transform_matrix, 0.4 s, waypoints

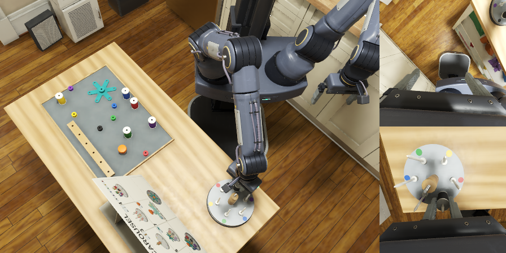R 544 -86 80, 0 0 -100, -73 -69 0, 27. L 319 206 294, 0 0 -100, 0 -100 0, 110. Base. Camera 874 -314 1185, -45 5 -89, 1 100 5
right matrix: 0.689 -0.725 0.000 0.544 -0.725 -0.689 -0.003 -0.086 0.002 0.002 -1.000 0.080; gripper: 0.027
left matrix: 1.000 -0.001 0.002 0.319 -0.001 -1.000 -0.001 0.206 0.002 0.001 -1.000 0.294; gripper: 0.110
base: 0.000 0.000 0.000

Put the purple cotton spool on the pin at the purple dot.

right matrix: 0.689 -0.725 0.002 0.544 -0.725 -0.689 -0.003 -0.085 0.003 0.001 -1.000 0.081; gripper: 0.042
left matrix: 1.000 -0.001 0.001 0.319 -0.001 -1.000 0.000 0.205 0.001 0.000 -1.000 0.294
